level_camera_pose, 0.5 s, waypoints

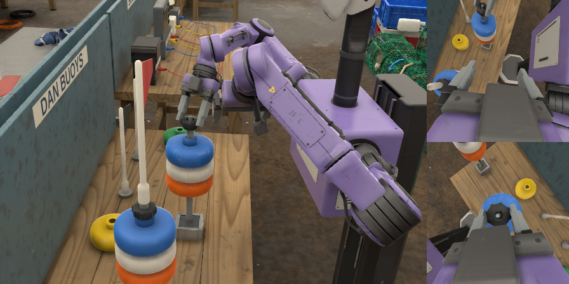R -44 629 1259, -26 83 -50, -89 0 46, 52. L 74 481 988, -5 78 63, 100 0 9, 94. Base. Camera 1027, 2 48 87, 100 -3 0
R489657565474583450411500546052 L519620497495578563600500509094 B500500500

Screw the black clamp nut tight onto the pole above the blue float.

R489663565474583450411500546043 L519620497495578562600500509094
